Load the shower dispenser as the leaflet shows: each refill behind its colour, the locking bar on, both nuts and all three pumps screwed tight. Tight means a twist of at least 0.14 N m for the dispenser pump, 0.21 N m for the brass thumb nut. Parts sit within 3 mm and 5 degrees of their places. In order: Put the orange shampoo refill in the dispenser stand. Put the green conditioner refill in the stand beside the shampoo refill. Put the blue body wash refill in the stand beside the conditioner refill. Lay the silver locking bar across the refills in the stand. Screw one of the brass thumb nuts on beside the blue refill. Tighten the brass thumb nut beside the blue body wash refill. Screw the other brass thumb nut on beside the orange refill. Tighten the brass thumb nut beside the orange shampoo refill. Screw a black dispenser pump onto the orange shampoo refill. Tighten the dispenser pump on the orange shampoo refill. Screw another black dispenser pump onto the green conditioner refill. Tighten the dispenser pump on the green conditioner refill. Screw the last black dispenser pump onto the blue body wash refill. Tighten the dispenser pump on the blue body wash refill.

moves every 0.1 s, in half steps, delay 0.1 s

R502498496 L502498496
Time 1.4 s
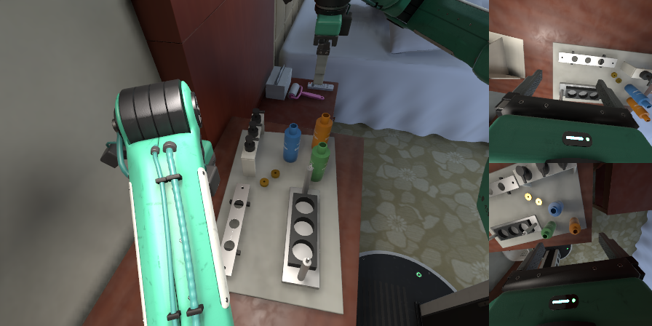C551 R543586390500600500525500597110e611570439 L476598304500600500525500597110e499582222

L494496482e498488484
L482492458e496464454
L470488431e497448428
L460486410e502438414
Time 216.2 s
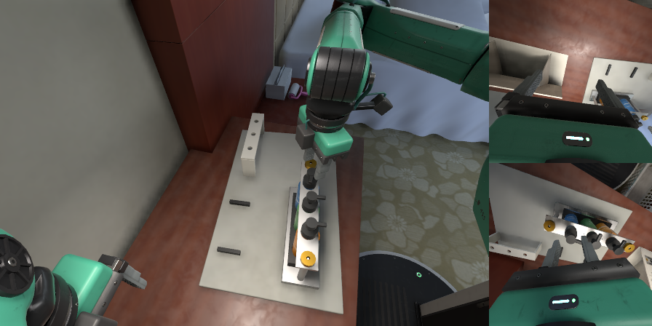C551 R532608331500600500547500412042e564569417 L455592258500600500525500597110e506560183

R503500500500394500500
R503498500500394500500
R503498500500394500500e502488503 Le500502503
R502500499500394500500e504472502
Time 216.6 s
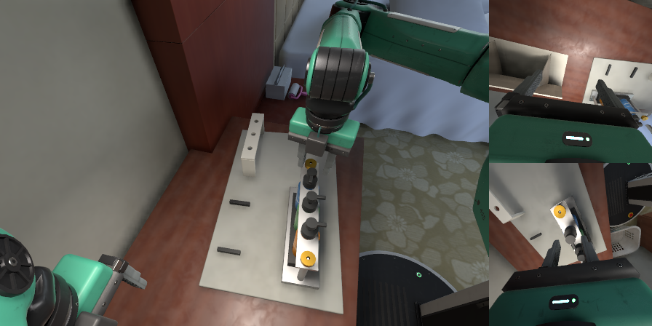C551 R532608332500600500596500474042e564569417 L455592258500600500525500597110e506560183

R502498499500394500500
R503496500500394500500
R501498502500394500500
R503500500500394500500e498512501
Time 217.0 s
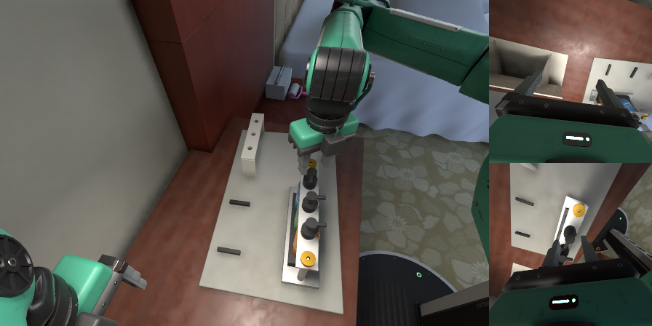C551 R532608332500600500585500552042e565569417 L455592258500600500525500597110e506560183

R503500500500394500500
R503500500500394500500e498502501
R502500499500394500500e503478500
R502496499500392500500
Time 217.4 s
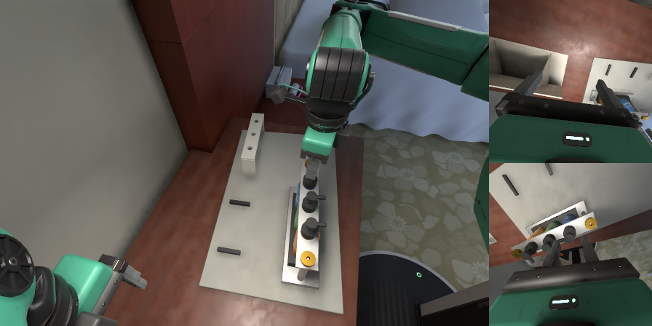C551 R532608332500600500521500598042e565568417 L455592258500600500525500597110e506560183

R503496500500394500500e499500498
R503498500500394500500
R503502500500398500500
R502514499500418500500
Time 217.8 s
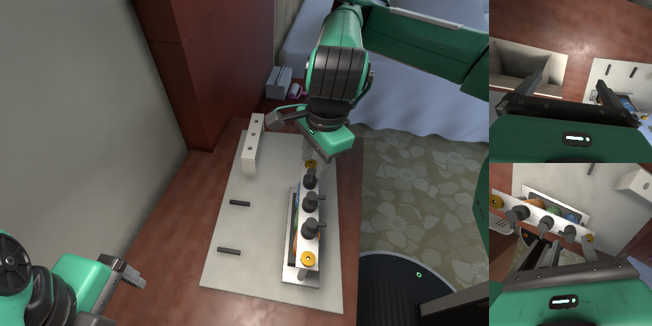C551 R532608332500600500443501582042e565569417 L455592258500600500525500597110e506560183

R500528500500442500500
R503542500500460500500
R503550500500470500500
R503544500501484502500
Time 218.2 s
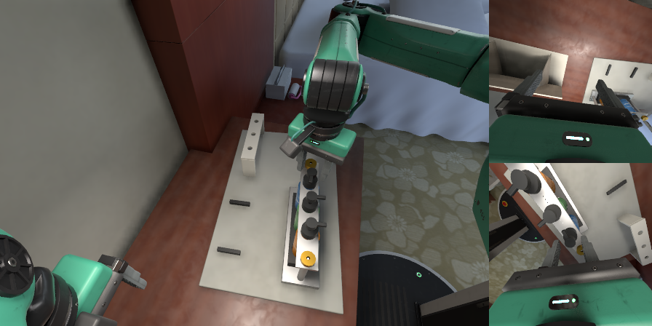C551 R532615332501600500414501552042e565575417 L455592258500600500525500597110e506560183

R503530500
R503516500500500500500
R502506499500500500460
R502500499500500500460
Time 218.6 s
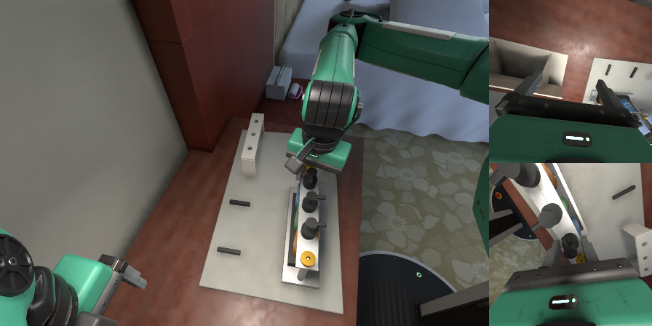C551 R532621332501600500412501548042e565578417 L455592258500600500525500597110e506560183

R502500499500500500461
hold
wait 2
R503500500500520500500
R503500500500558500500
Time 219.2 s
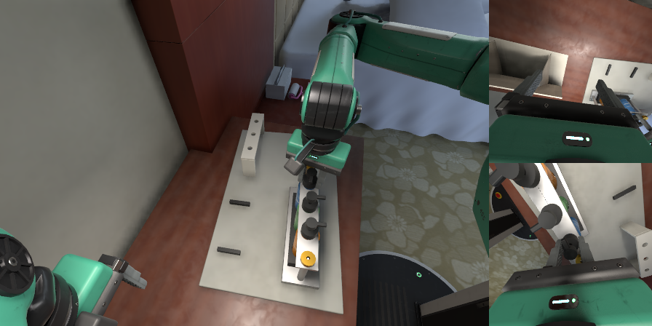C551 R532621332501600500413501550031e565578417 L455592258500600500525500597110e506560183

R502502499501584502500
R502502499501590502500
R503502500501590502500
R501502502501590502500
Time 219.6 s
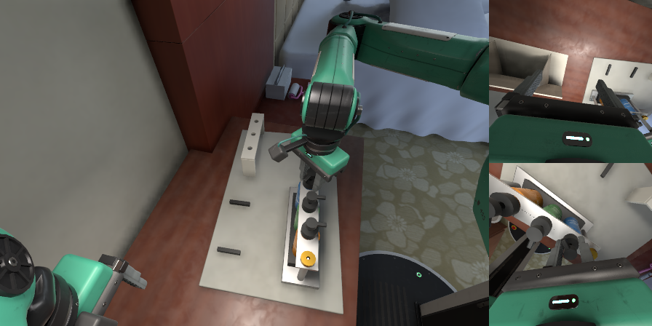C551 R533622331501600500458500591031e565579417 L455592258500600500525500597110e506560183

R501502502501592502500
R500502500501592502500
R501502502501590502500
R501504502501590502500
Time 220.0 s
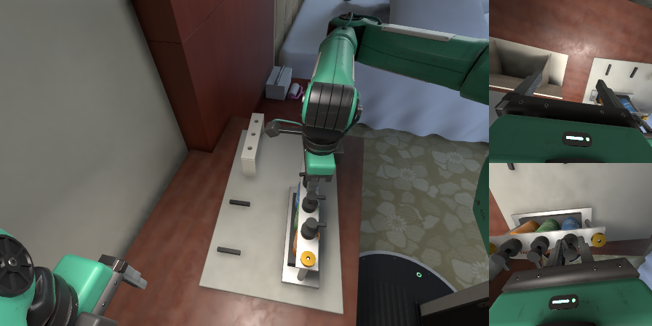C551 R532622331501600500526500597031e565580417 L455592258500600500525500597110e506560183

R501502502503592500500
R501502502503592500500
R501502502503590500500
R501502502503590500500
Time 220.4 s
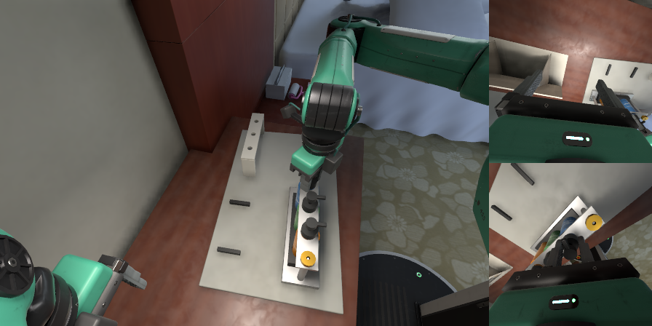C551 R532622331500600500582500558031e565581416 L455592258500600500525500597110e506560183

R501502502503592500500
R501502502502592499500
R502504503502592499500
R502504503502592499500
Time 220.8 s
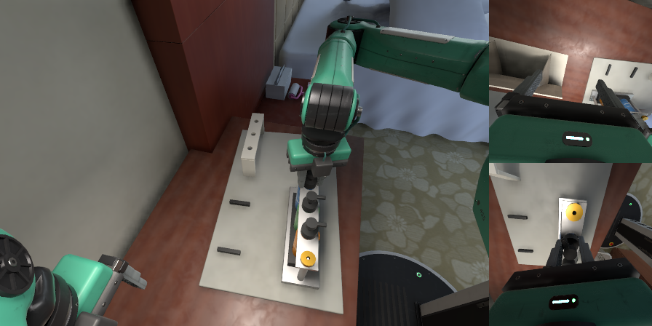C551 R532622331501600500600499492031e565582416 L455592258500600500525500597110e506560183

R502502503502590499500
R502504503502590499500
R504504502502592499500
R504502502502592499500
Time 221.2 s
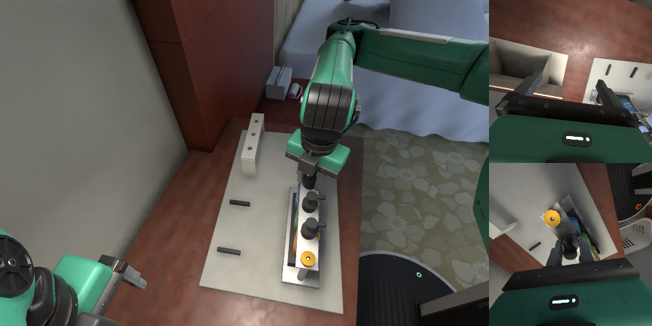C551 R532622331501600500571499429031e565583416 L455592258500600500525500597110e506560183

R504502502502590499500
R503502500500570500500
R503502500500534500500
hold
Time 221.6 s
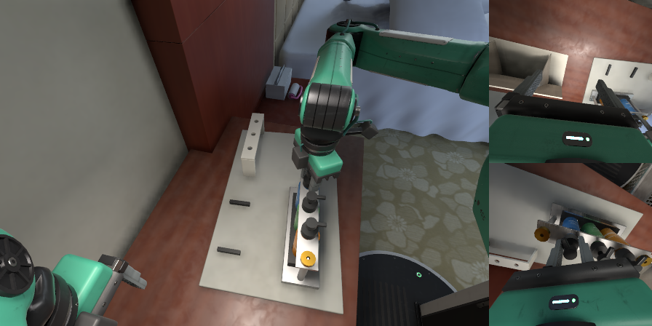C551 R532622331501600500521500402031e565583416 L455592258500600500525500597110e506560183

hold
R503504500
R503506500500504500500
R503510500500512500500
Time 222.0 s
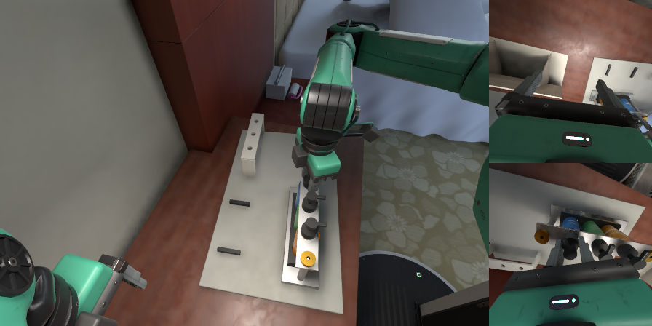C551 R532622331501600500519500402031e565583416 L455592258500600500525500597110e506560183

R503512500500526500500
R503512500500540500500
R503512500500546500500
R503512500500548500500
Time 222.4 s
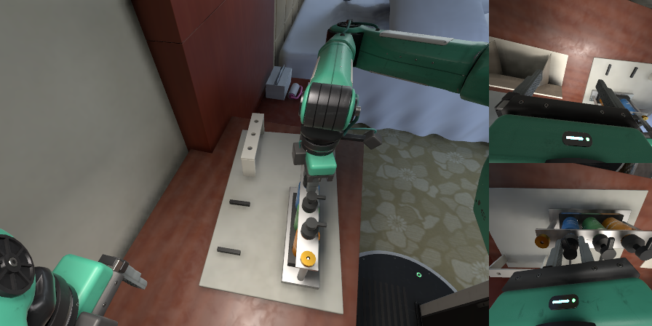C551 R532622331501600500493500400031e565584416 L455592258500600500525500597110e506560183

R503512500502548499500
R501512502502544499500
R501512502500528500500
hold
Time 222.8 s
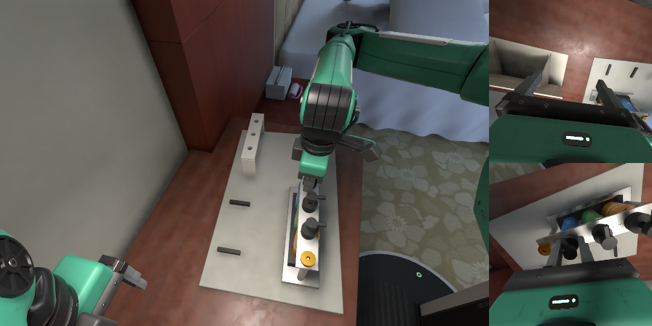C551 R532622331501600500464500407031e565584416 L455592258500600500525500597110e506560183

hold
R504506502e501494502
R504500502502502499512e500484503
Re500490503
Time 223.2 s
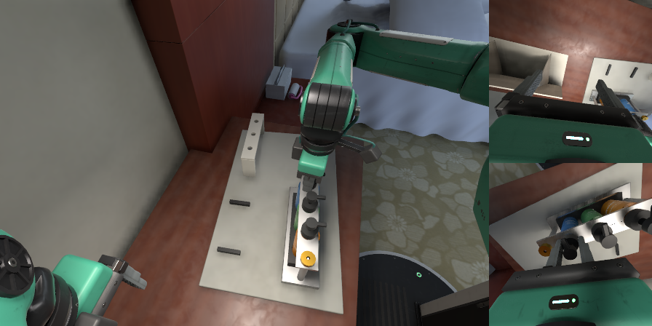C551 R532622331501600500463501407039e565583416 L455592258500600500525500597110e506560183

R503498500500500500500
hold
R503492500
R503474500e497480500
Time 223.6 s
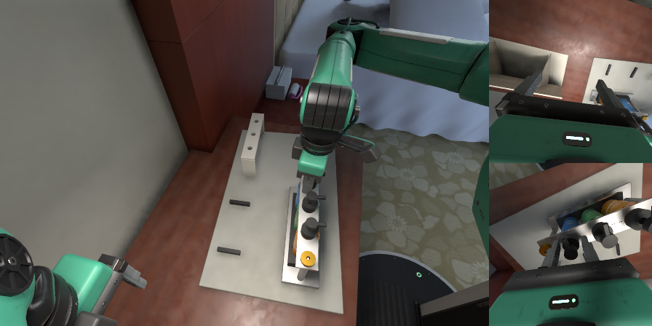C551 R532622332501600500462501407043e565582416 L455592258500600500525500597110e506560183

R502450499e496444501
R502424499e494430502
R507410500e500426503
R520406498e503420498
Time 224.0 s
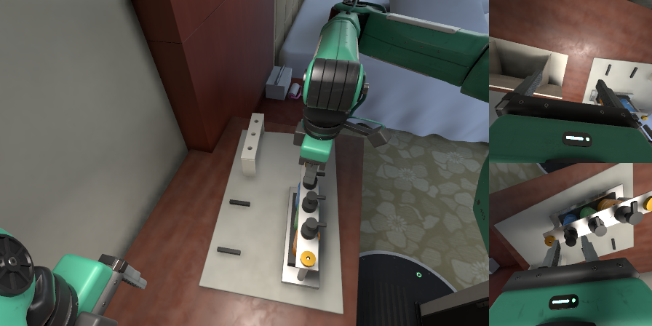C551 R533607331501600500462501407043e564568417 L455592258500600500525500597110e506559183

R531410495500498500527e508426501
R533432494e510444500
R525450494e513444501
R518472497
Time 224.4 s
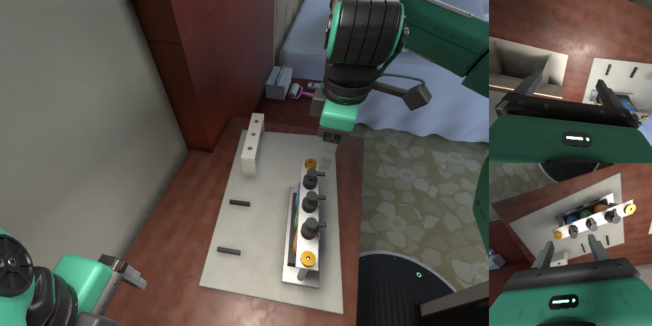C551 R538591330501600500463501407070e567553417 L455592258500600500525500597110e506560183

R510486500
R504494499
hold
hold
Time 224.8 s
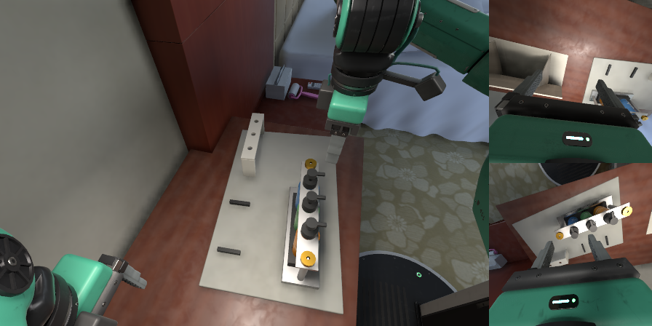C551 R539589330501600500463501407070e567551416 L455592258500600500525500597110e506560183

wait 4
R504500502
hold
hold
hold
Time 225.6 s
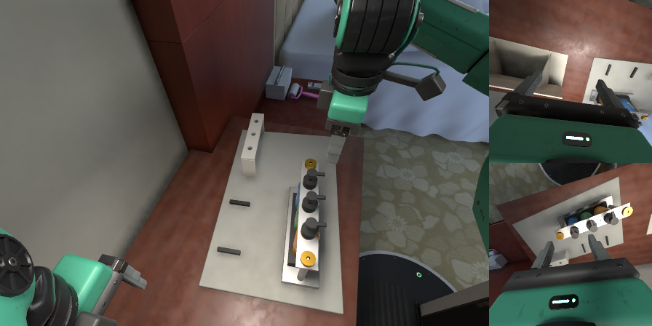C551 R539590331501600500463501407070e567551417 L455592258500600500525500597110e506560183

hold
hold
hold
hold
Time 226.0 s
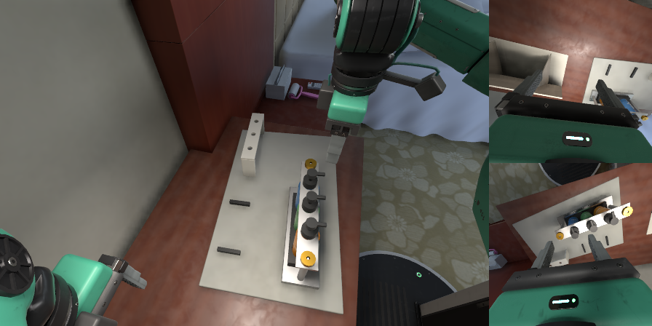C551 R539590330501600500463501407070e567551417 L455592258500600500525500597110e506560183

hold
hold
hold
hold
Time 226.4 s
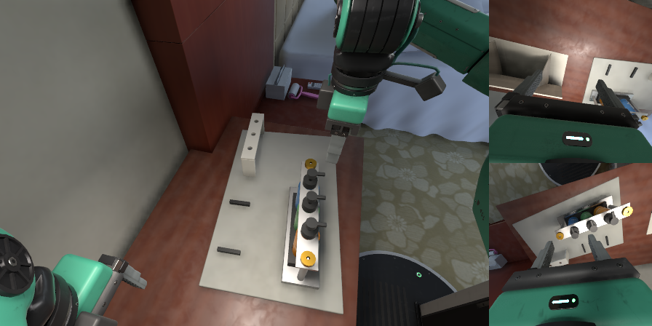C551 R539590330501600500463501407070e567551417 L455592258500600500525500597110e506560183

done
